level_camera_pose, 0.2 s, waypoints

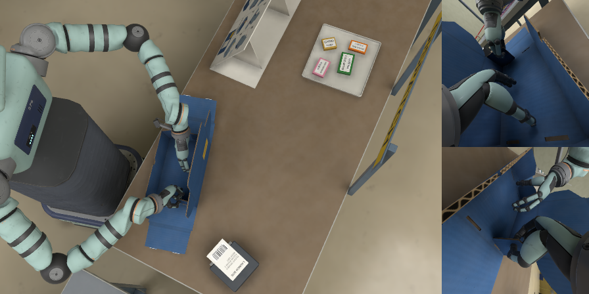R -231 1599 311, 50 84 -19, 43 -5 90, 0, tips 13 31 91, 16 43 90, 5 38 52. L -229 1615 467, 0 100 -1, -15 1 99, 79, tips 13 6 105, 18 -84 106, 3 -89 106. Base. Camera 2422, -6 95 30, 100 6 0
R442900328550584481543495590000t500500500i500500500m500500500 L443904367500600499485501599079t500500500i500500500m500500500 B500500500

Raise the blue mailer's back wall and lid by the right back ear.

R442900328549585480544495590000t505519486i503487490m500499501 L443884374500600500485500599069t500496500i500502500m501506499
